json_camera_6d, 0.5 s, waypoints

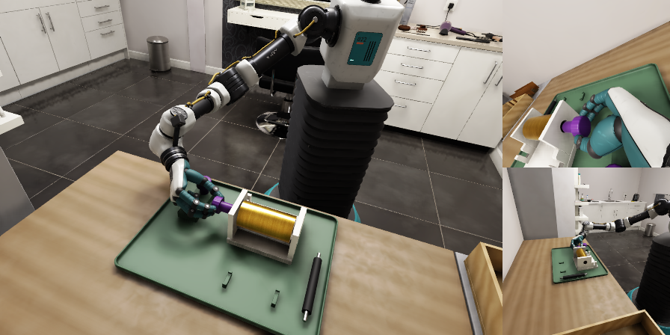R -86 82 670, 86 51 0, -35 59 -72, 29, tips 15 25 124, 24 68 125, 7 68 125, -10 42 56, -22 42 51. Base. Camera 538, 7 -79 -61
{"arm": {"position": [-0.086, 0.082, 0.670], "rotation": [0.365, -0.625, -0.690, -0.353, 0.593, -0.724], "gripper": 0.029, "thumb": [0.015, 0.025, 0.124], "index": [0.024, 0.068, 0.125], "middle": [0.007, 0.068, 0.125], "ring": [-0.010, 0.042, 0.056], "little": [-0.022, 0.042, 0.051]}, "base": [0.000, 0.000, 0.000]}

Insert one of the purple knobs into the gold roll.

{"arm": {"position": [-0.079, 0.085, 0.666], "rotation": [0.218, -0.342, -0.914, -0.351, 0.846, -0.401], "gripper": 0.014, "thumb": [0.019, 0.048, 0.118], "index": [0.022, 0.056, 0.122], "middle": [0.006, 0.059, 0.121], "ring": [-0.010, 0.043, 0.056], "little": [-0.021, 0.041, 0.052]}, "base": [0.000, 0.000, 0.000]}
